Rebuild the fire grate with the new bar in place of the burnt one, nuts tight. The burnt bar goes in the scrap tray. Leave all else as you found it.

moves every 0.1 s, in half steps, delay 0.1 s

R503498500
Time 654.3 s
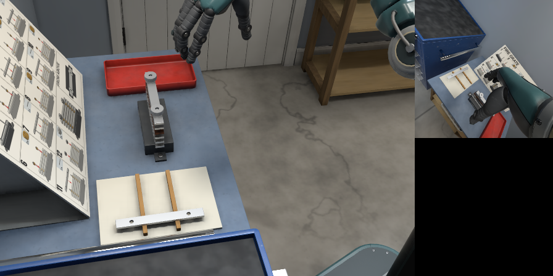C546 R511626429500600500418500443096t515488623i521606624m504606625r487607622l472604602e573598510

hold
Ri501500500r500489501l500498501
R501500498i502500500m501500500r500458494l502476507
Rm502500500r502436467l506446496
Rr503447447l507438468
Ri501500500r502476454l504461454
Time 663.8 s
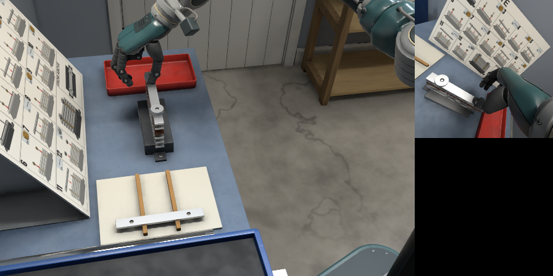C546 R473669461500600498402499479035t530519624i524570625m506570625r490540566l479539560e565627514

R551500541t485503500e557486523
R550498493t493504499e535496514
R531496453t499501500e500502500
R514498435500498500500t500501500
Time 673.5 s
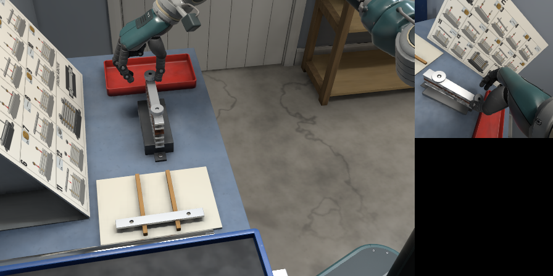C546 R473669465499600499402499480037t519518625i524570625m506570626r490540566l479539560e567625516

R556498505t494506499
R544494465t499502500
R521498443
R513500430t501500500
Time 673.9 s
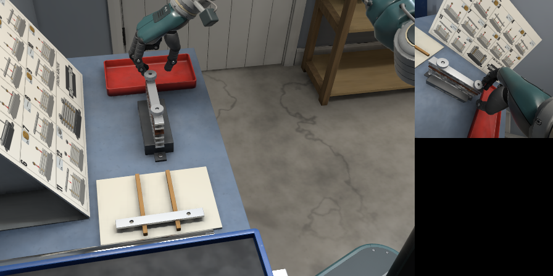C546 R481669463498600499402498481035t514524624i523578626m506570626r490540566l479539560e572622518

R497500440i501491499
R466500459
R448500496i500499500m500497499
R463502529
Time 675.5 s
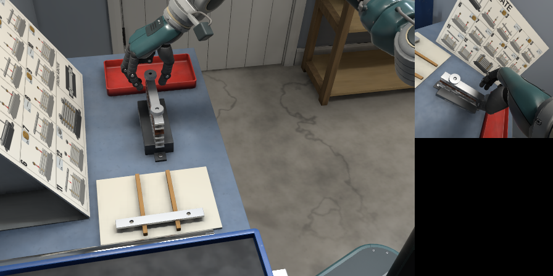C546 R475669454499600499402499479031t514523625i524569625m506570625r490540566l479539560e563627514

R485498554
R493496565
R509498562
R538498549t485509498
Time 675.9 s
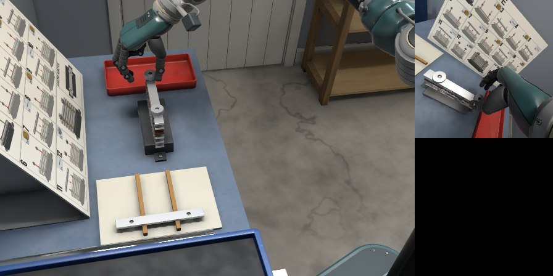C546 R473668465499600499402499480037t518518625i524570625m506570625r490540566l479539560e567625516

R554500518
R537496501t499501499
R512496497t501499500
Rt502499501
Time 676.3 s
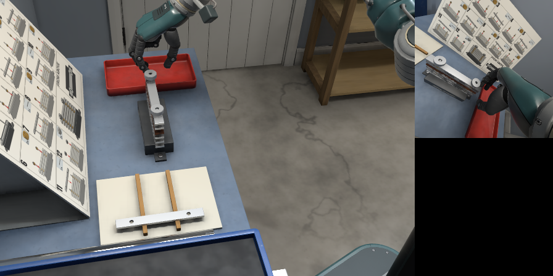C546 R480668468499600499402499480031t514524624i524570625m506570625r490540566l479539560e575621518

hold
hold
R507498475
R510498450
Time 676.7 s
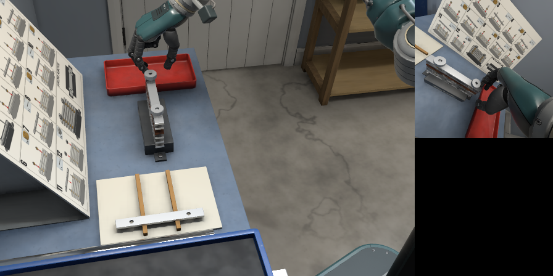C546 R480668467499600499402499480033t515523624i524571625m506570625r490540566l479539560e574621518

R514498435
R511500436i500493499
R482500454i500495500
R450500480i500499500m500495499
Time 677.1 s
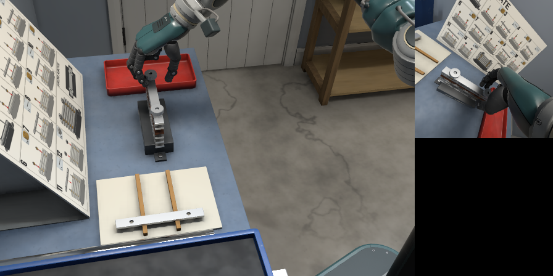C546 R480668455499600499402499480032t515523625i524570625m506571625r490540566l479539560e567624515

R452500514m500499500
R476500542
R491496558m500501500
R497496563t493502499e526494512
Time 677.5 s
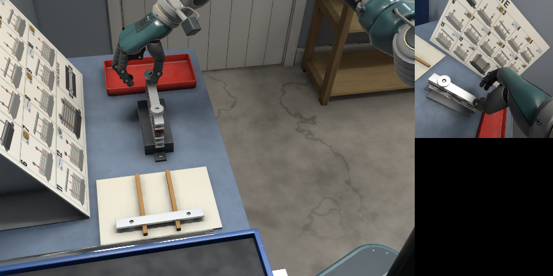C546 R473668460500600498402499479039t525516625i524570625m506570625r490540566l479539560e565625514

R522498554t489508499
R553500523t495508499
R555496484t499502500
R532496454t501500500
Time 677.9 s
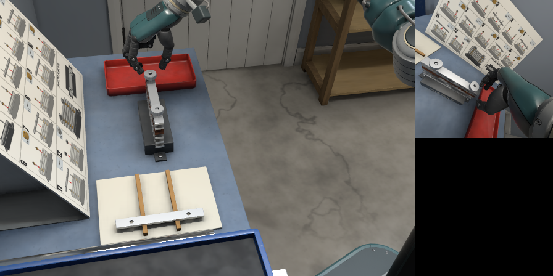C546 R480668466499600499402498480032t514524624i524571625m506571625r490540566l479539560e574622518

R514498438
R510500434i500492499
R482500451i499493499m501496499
R450502477i500499500m500495499
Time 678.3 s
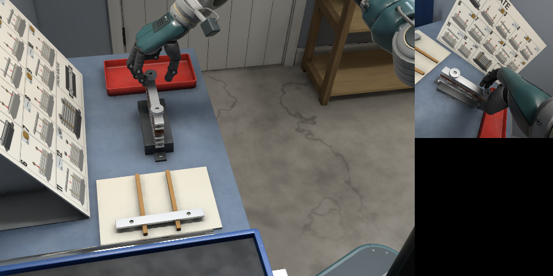C546 R480668455499600499402499480032t515523624i524570625m506572625r490540566l479539560e567625516

R450502513
R477500540500502500500
R513492540499516502500
R532492527502528501500t493501500m500501500
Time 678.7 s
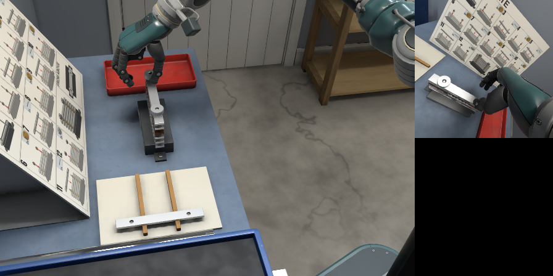C546 R474668459499600498401499484035t522519625i524570625m506570625r490540566l479539560e565625515

R526496512502522501500t491504499
hold
Rt500501500
hold
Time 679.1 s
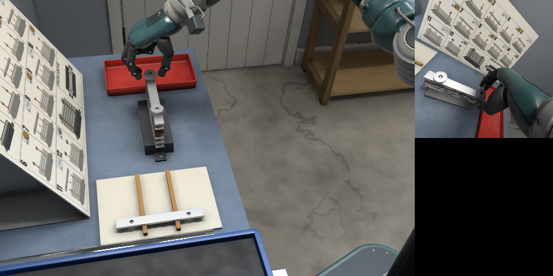C546 R477668461499600499400499494032t514523624i524570625m506571625r490540566l479539560e567624516

Rt501504500i500495500m500495500
Rt501505500
Ri500495500
Rt500504500i500495500m500495500
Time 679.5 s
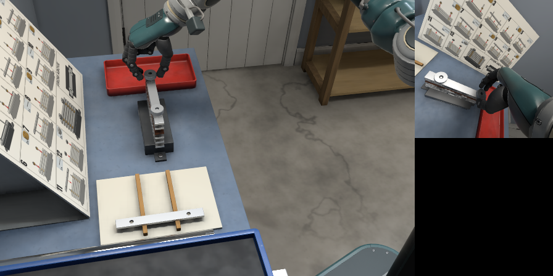C546 R477668461499600499400499493024t515527624i524565625m506566625r490540566l479539560e567624516

Rt500499500i500495500m500495500
Ri500495500
Ri499500500m500495500
Ri500501500m500495500
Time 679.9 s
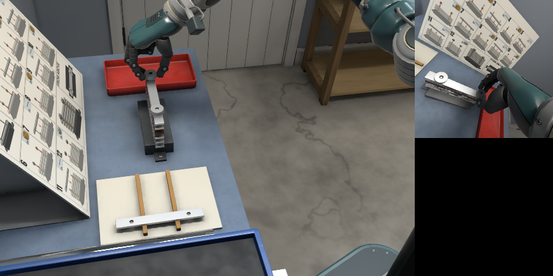C546 R477668461499600499400499493021t515526624i524562626m506561625r490540566l479539560e567624516

Rm500495500
Rt500505499i500496499m500499499r500500499
Rt501511498i499493499m500497498r500500497l500500498
Rt501514497i499492498m500496497
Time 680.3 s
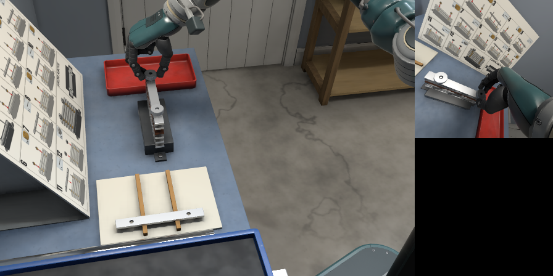C546 R477668461499600499400499493018t515527624i524561626m506560625r490540566l479539559e567624516

Rt501512497m500495497r500500497l501500497
Rt501512497i499492497m500494497r500500497
Rr500500497l501501497
R503498500500486500500r500500497
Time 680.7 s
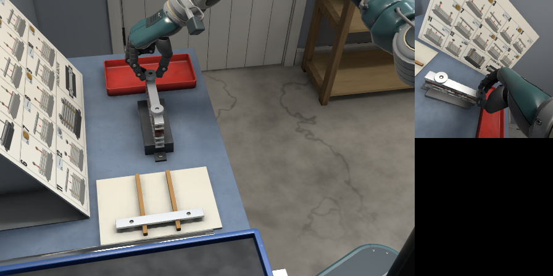C546 R477668461499600499400499493017t515528624i524560625m506559625r490540562l479539556e567624516

R503496500500462500500i498493498r500500497l500500498
R503496500500444500500m499494498r500500497l500500498
R503496500499438502500t502513497l500500498
R503494500500438503500t502515496i498491497m500493497r500501498l500501498
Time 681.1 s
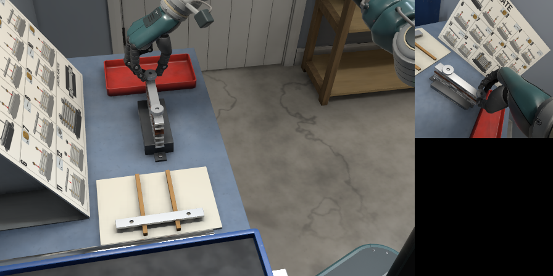C546 R477668461499600499408499460017t515528624i524561626m506559625r490540559l479540553e569624516

R503492500500438503500t502516495i498490497m500492497
R503484500500452500500t501517495l500501499
R503470500500474500500r499501499l500501499
R515464504500500500500t501514496i499491497m500494497
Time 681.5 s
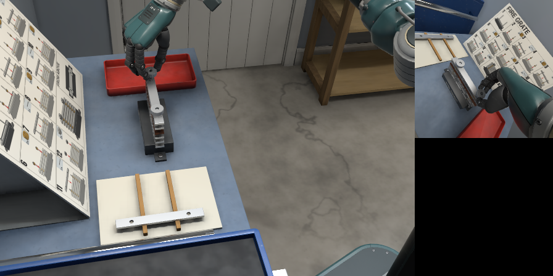C546 R477665461499600499426498432017t515528624i524561626m506559625r490541557l478541552e567626516

R537468518500522500500t501512497i499492497m500495498r500501499l500501499e542486517
R559480532500540500500r500501499e569478525
R572490537498554499500t501513497r500502499e589464525
R572514537498558499500t501515496i498491497m499494497e590458518
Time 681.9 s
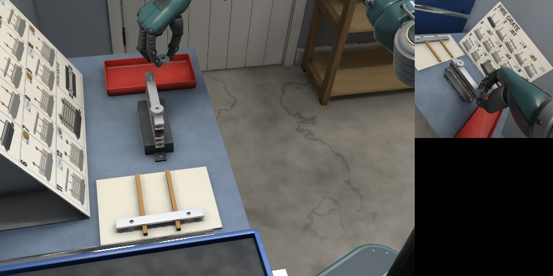C546 R488660466499600498412498453017t515528624i524561625m506559625r490542556l478542551e580621520

R566546532500550497500t501517495m499493497
R549576525501536498500t502518495i498490497
R531596516501520498500
R515598506t501512497i499493498m500495498
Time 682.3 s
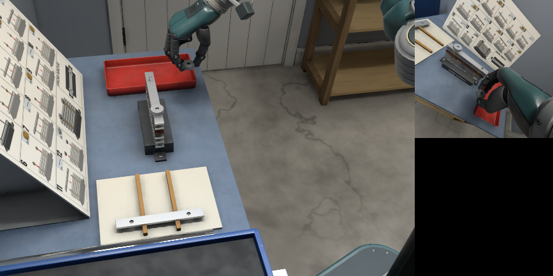C546 R498674472500600498402499479016t515528624i524561626m506559625r490543556l478542551e592614521

R504590501500502500500i499492498
R501574498t501514496
R502556497t502516496i498490497m500493498
R503536500t502517495m500493497
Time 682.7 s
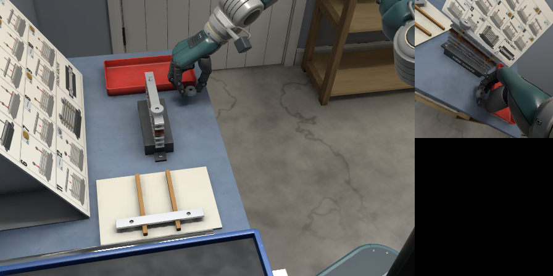C546 R499691472500600498402500480017t515528624i524561626m506559625r490543556l478542551e588615521

R501520498t501512497i498492497m500495498
R501510498
R501504498e499510502
R501502498t501506499i499496499m500497499
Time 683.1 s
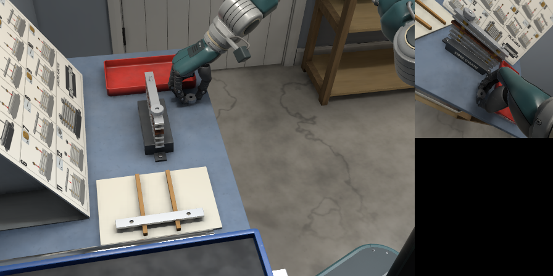C546 R499694472500600498402500480017t515528624i524560626m506559625r490543556l478542551e588617521

Rt500501500i500500501m500499500
Rt500499500i500501500m500501500
Rt500499500i500502500m500502500
Rt500498499i500502499m500503499
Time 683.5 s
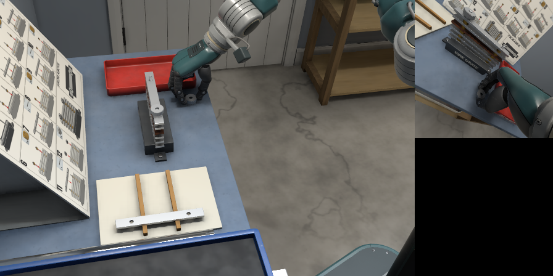C546 R499694472500600498402499480020t515526625i524562626m506560626r490543556l478542551e588617521

Rt500498500i500503500m500503500
Rt500493500i500510500m500511500r500499504l501498502
Ri500510500m500511500l500499503
Rt500496500r500498507l501498506
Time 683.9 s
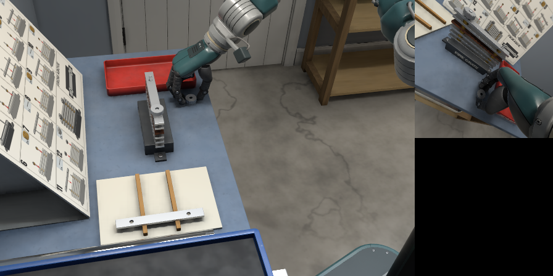C546 R499694472500600498402499480034t514521625i524570626m506570625r490542559l478541553e588617521

Rt501500500l500500504
Rr500500503l500499502
Rr500500502l500500502
Rr500500502
Rr500499503
Rl500500501
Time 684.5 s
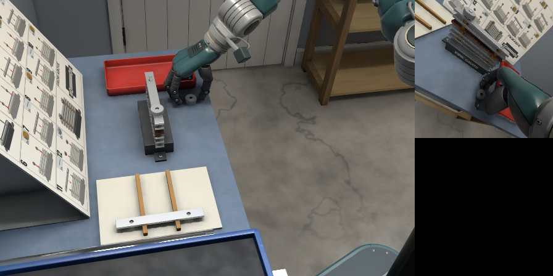C546 R499694472500600498402499480038t515521625i524573626m506573625r490540566l478540558e588617521

Rl500500501
hold
hold
Rl501499501
R501500498
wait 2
R501480498
R501458498t500503500i500497500m501497500
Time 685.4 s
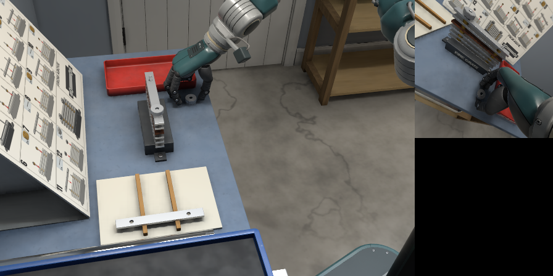C546 R498693472500600498402499480038t515521625i524573626m506573625r490540566l479539560e588617521

R501436498t500505499i499496499m500498499r500500499
R501422496t500502500i500497500m500498500
R498404489i500499500
R493396480
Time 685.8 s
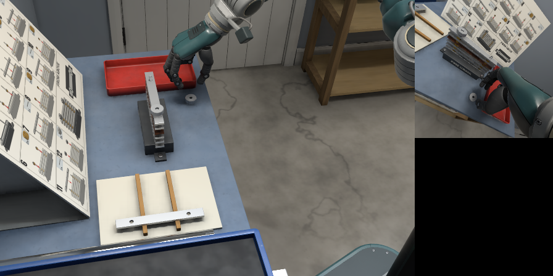C546 R498677472500600498402499480032t515523624i524570626m506571625r490540566l479539560e592614521

R483408457e471508498
R472432431e438518493
R462464408e408532486
R457488395
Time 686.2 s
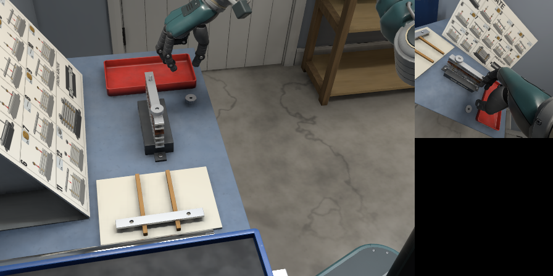C546 R493662459500600499402499480032t515523625i524570626m506571625r490540566l479539560e580617519

R455500391
R458502396
R467506417
R479508444
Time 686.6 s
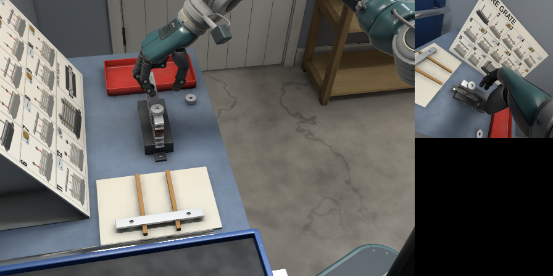C546 R484663439500600499402500480032t515523625i524570626m506571625r490540566l479539560e557629511

R493506472
R500500490
hold
hold
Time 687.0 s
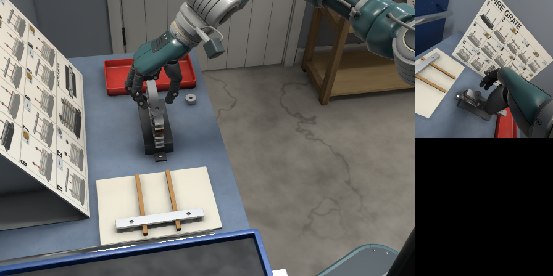C546 R483664435500600499402499480032t515523625i524570626m506571625r490540566l479539560e554631508

R503512500
R504524501
R504526501
R504518501
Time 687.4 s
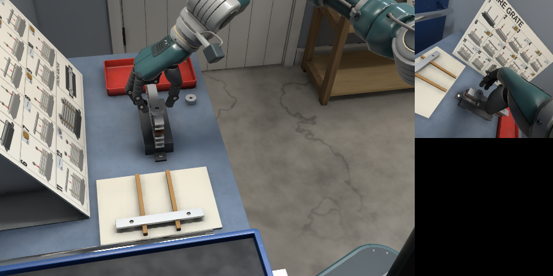C546 R483667436500600499402499480032t515523625i524570626m506571625r490540566l479539560e555631509

R516510502
R530504500
R528498479
R515498456
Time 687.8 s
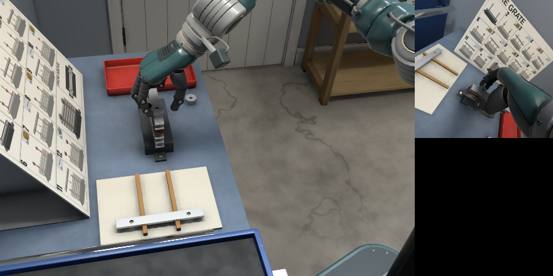C546 R486669435499600499402499480037t515523625i524574626m505576626r490540566l479539560e556629510

R482500454i499496499m501494499
R452500474m501492499
R453500512m500497500
R475498543i500501500m500501500
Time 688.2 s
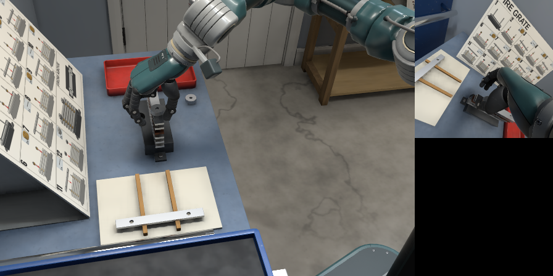C546 R479669430500600499402500479031t515523625i523570625m506569625r490540566l479539560e549636505

R490496560m500501500
R496498565502500501500m500501500
R523498555
R549498532t487510499
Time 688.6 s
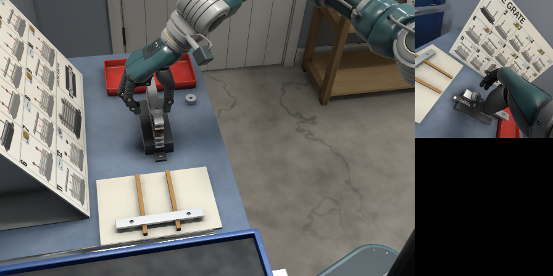C546 R480669441500600499402500480035t517520625i524571625m506570625r490540566l479539560e557628511

R552498484
R532496451t499501500
R515498436t501500500
R512500431i501494500
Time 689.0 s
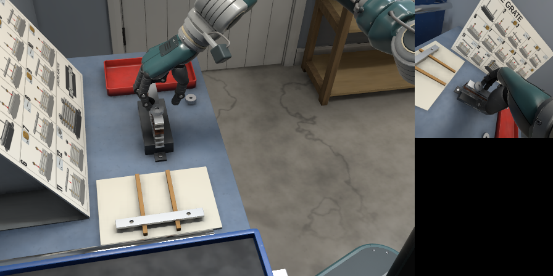C546 R486669436499600499402499480036t514524624i523576626m506573626r490540566l479539560e557629510

R483500450i501492499
R454500475i500498500m501494498
R452500514
R475500543
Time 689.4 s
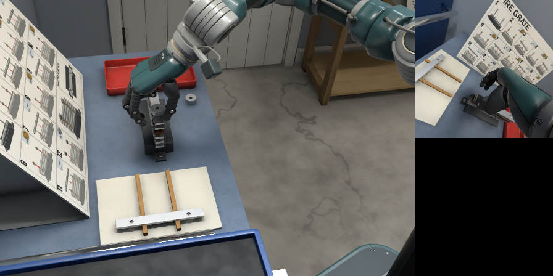C546 R480669430500600499402500479031t515524624i524570625m507570625r490540566l479539560e549636504

R490496560
R496496565m500501501
R522498554t491505500
R551500526t492509499e551460529
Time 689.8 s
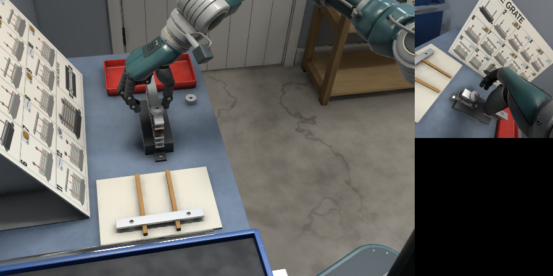C546 R480669442500600499402500480034t516521625i523570625m507571625r490540566l479539560e558628511

R553498483t498502500e520488510
R532496451
R515500436
R512500431t501500500
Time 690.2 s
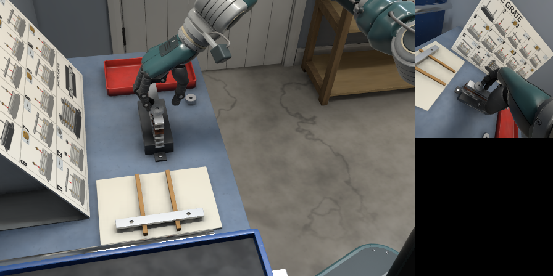C546 R486669436499600499402499480036t514523625i523576626m506573626r490540566l479539560e557629510

R483500450i501493499m500497499
R453500477i500498499m500494498
R452502514i500500499
R475500543i500501500
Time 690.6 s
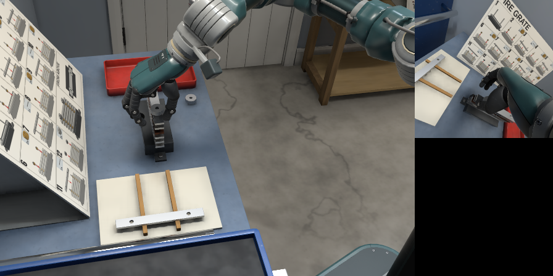C546 R479669430500600499402500479031t515523625i524569625m506570625r490540566l479539560e549636504

R490496560
R496498565t493501499
R522498554t490505499m500501500
R550498530t491510498
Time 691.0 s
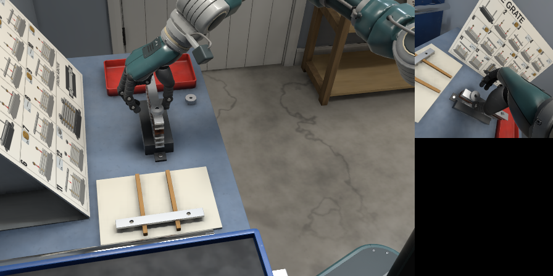C546 R480669441500600499402500480034t517521625i524570625m506570625r490540566l479539560e557628511

R550498507t498503499
R524498498t499501500
hold
hold
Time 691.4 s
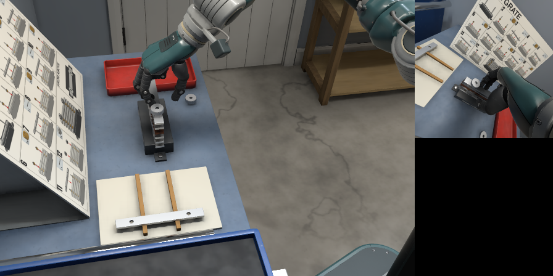C546 R486669442500600499402499479032t515524624i524570625m506571625r490540566l479539560e562624513

R507498475t500499500
R512496451
R514498435
R514500432i501494499
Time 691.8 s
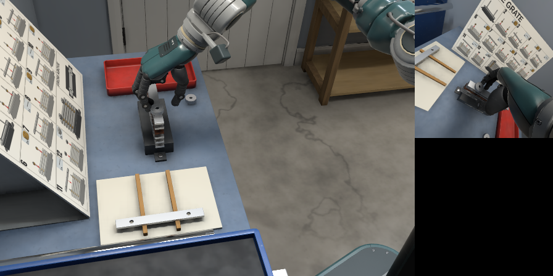C546 R486669436499600499402499480036t515523624i524575626m506573625r490540566l479539560e556629510

R483500450i500493499m500497500
R453500477i500499500m500494499
R452500514m500498500
R475500543
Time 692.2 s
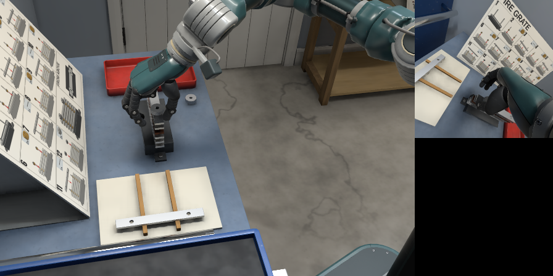C546 R479669430500600499402500479032t515523624i524570625m506570625r490540566l479539560e549636504

R490496560
R496496565
R522498554t487507500
R552500524t492510499
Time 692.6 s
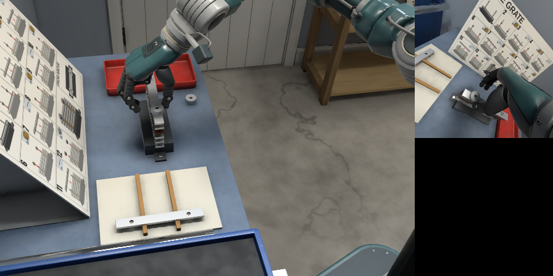C546 R480669441500600499402500480034t515521624i524570625m506570625r490540566l479539560e557628511

R553498483t499503500
R532496454t501500500
R516500439t502499500
R512500431i501493499
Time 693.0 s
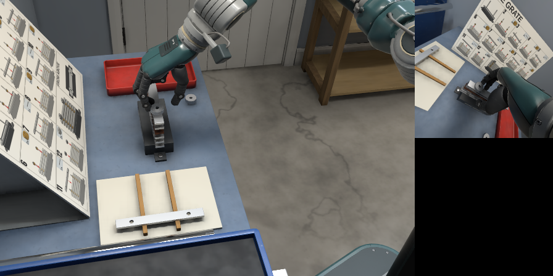C546 R486669436499600499402499480036t514524624i524576626m506573626r490540566l479539560e557628510

R484500448i500492499
R452500474i500498500m501494499
R452500514i500501500m500499500
R475500543
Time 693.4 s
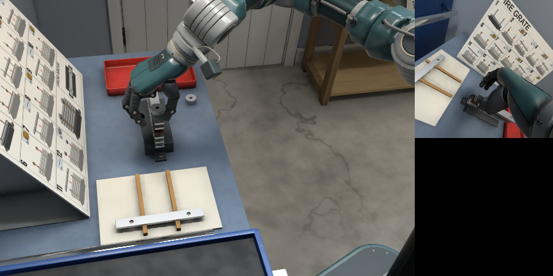C546 R479669430500600499402500479031t515523624i524569625m506570625r490540566l479539560e548637504

R491496561
R496496565t493500500
R522498554t490503500
R549500527t491510499e553456530
